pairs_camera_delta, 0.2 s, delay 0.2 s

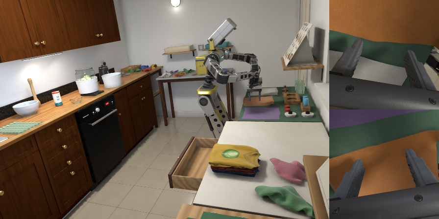R 732 -83 2014, 16 93 32, -92 2 39, 64. L 815 -161 2216, 14 95 28, -92 2 39, 64. Base. Camera 1501, -14 -94 -31

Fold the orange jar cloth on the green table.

R: position x=+17 y=+16 z=-1 rotation rx=-1.1 ry=-0.3 rz=+1.4 grip=+3 | L: position x=+17 y=+16 z=+0 rotation rx=+1.6 ry=-0.2 rz=+0.1 grip=+3
